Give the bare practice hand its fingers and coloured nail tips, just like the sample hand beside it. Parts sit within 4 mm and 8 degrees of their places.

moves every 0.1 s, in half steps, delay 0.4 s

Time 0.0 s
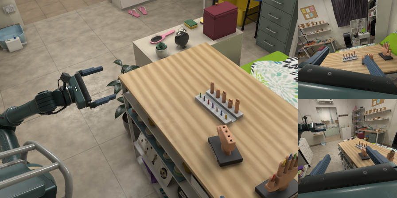C541 R516678356495507600599487506110e494706237 L450662468588507547540542418110e341699458

hold
R500496500 L500496500
R500484500e500484500 L500484500e500484500
R500468500e498466499 L500468500e502468501
R500454500e502458501 L500454500e498454499
R500446500e506462506 L500446500e494440494
R500452500e504462505 L500452500e496446495
R500460500e502462501 L500460500e500460500
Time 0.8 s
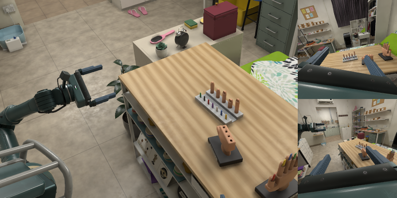C541 R516674355495507600599487505110e494702237 L450658468588507547540542418110e341695458

R499462502e500460500 L500462500e502462501
R499462502e498458499 L500462500e502462501
R500458500e500458500 L500458500e500458500
R500460500e498456499 L500462500e503464502
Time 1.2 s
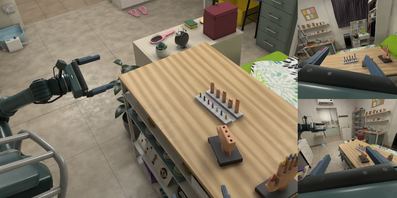C541 R516665355495507600599487506110e495696238 L450649468588507547540542418110e340686457

R500472500e492454493 L500472500e508482507
Re492472493 L500488500
hold
hold
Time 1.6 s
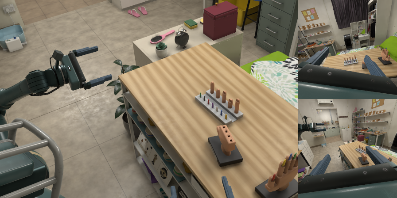C541 R515655356495507600599487506110e495685238 L450639468588507547540542418110e340675458

hold
hold
L500500500
B501502498
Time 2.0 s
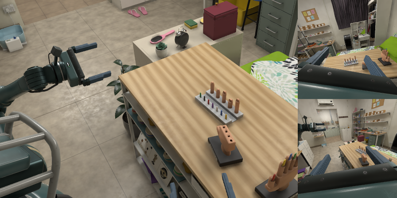C541 R515654356495507600599487506110e494681237 L450638468588507547540542418110e341675458

B503505496
B506509492
B509513489
B511516486
B513520483
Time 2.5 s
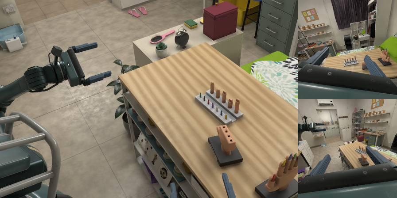C541 R515654356496507600599487505110e493681238 L451638468588507546540542418110e342675460

B515523480
B518526478
B520528476
R502500501 B521530474
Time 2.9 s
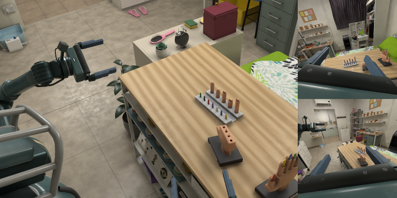C541 R516654359500507600599487501110e489681242 L456638474590507543536542417110e347675470

B522532471
B523534470
B524535469
B526537468
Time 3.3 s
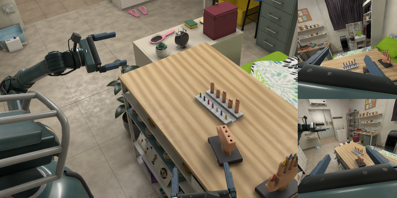C541 R518654366507507599599487494110e483681251 L467638485593507536530542414110e357675489

B526537467
B527538466
B526538467
B526538468
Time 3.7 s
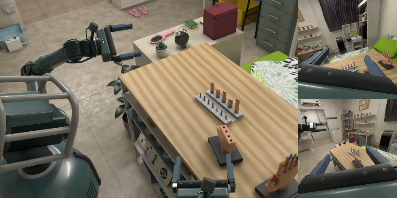C541 R521654373517507598598487484110e475681262 L481638497596507527522542412110e372675511

B526537468
B525535468
B524534469
B522533471
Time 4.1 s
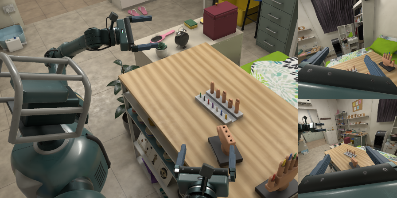C541 R525654381526507596596487475110e468681275 L498638508598507517513542410110e391675533

B521531474
B519528476
B517525478
B516523479
